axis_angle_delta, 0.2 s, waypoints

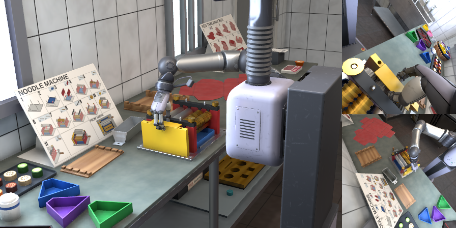R 442 -147 113, 0 -24 -97, 1 97 -24, 28, tips 13 19 104, 20 60 105, 6 60 106, -9 36 46. Base. Camera -366 1136 714, 49 -80 -35, -86 -51 -3

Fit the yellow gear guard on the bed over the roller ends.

position: 0.0 0.0 -0.1; rotation: 0.96 0.17 -0.22 0.1; gripper: 1.4; thumb: 0.0 0.7 -0.1; index: 0.0 -0.4 -0.1; middle: 0.0 -0.4 -0.1; ring: 0.0 0.0 0.0
base: 0.0 0.0 0.0
